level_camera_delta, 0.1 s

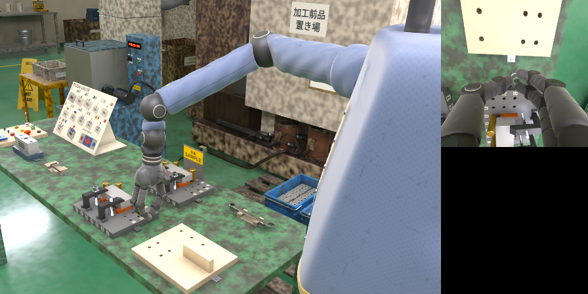R -215 754 1231, -7 99 -9, -69 -11 -71, 4, tips 0 -14 176, 15 13 178, -15 12 178. Base. Camera 825, 1 38 92, 100 -4 0

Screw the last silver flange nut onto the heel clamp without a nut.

R479492511501480500496t500505498i500496498m500496498
